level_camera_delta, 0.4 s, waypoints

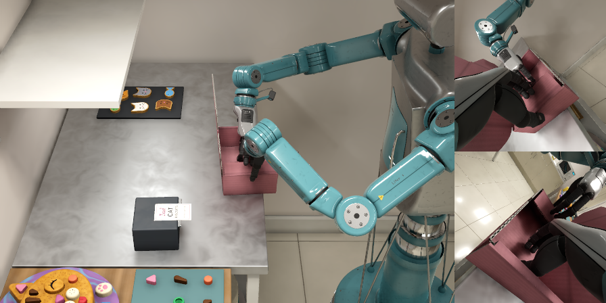R 49 1116 1466, -18 98 -3, 6 -2 -100, 29, tips 15 25 124, 21 68 125, 4 69 125. L 69 1058 1318, -13 99 5, 9 6 -99, 45, tips 15 -17 124, 21 -75 125, 4 -78 125. Base. Camera 2015, 0 60 80, 100 0 0

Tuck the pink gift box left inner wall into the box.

R500515502502500499511t500497501i502515502m500500500 L497518502493502498501t500500500i500498500m500500500 B500500500
